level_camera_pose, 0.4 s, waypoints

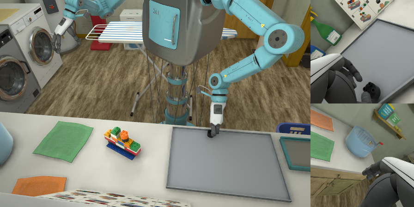R -457 511 993, 0 100 0, -73 0 -69, 96, tips 15 -12 123, 21 106 124, 4 106 125. L 219 755 626, 0 100 0, 10 0 100, 15, tips 17 -26 106, 18 -68 107, 6 -43 74. Base. Camera 794, -3 68 73, 100 5 0
R386628498500600500427500431096t500500500i500500500m500500500 L555689407500600500510500600015t500500500i500500500m500500500 B500500500

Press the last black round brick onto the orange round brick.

L555693407500600500510500600009t500495500i500505500
